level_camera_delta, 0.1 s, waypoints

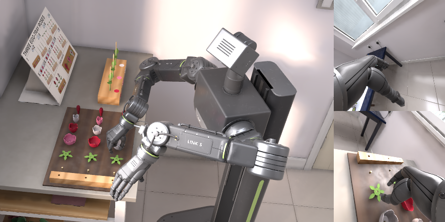R -71 1335 1297, 0 100 0, -82 0 -57, 15, tips 12 20 105, 12 59 106, 6 36 62, -8 34 55, -17 33 50. L -11 1049 877, 0 100 0, 80 0 60, 81, tips 13 10 103, 18 -89 104, 3 -90 105, -11 -90 102, -24 -88 86. Base. Camera 1402, 6 65 76, 100 -10 0

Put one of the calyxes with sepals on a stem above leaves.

R500522499500500500505t500496500i500504499m500499500l500500501 L500500500500500500500 B500500500
